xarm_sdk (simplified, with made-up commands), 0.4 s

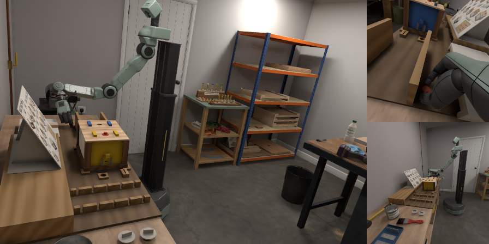R 612 95 38, -33 8 -94, 26 97 0, 11, tips 19 35 148, 21 78 150, 8 53 89, -13 48 80. Base. Camera 977 1868 679, -56 -78 -29, -83 54 15
arm.set_servo_cartesian([612.2, 95.0, 37.9, -179.7, -20.0, 164.8])
arm.set_gripper_position(82)
arm.move_thumb(19.0, 34.9, 148.4)
arm.move_index(20.6, 77.5, 150.0)
arm.move_middle(8.4, 52.8, 89.4)
arm.move_ring(-13.3, 48.0, 79.5)
base.move(0.0, 0.0, 0.0)

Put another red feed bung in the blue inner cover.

arm.set_servo_cartesian([613.0, 94.2, 37.8, -179.7, -19.9, 164.8])
arm.set_gripper_position(28)
arm.move_thumb(19.0, 39.9, 148.4)
arm.move_index(20.6, 72.5, 150.0)
arm.move_middle(8.3, 52.8, 89.4)
arm.move_ring(-13.3, 48.0, 79.6)
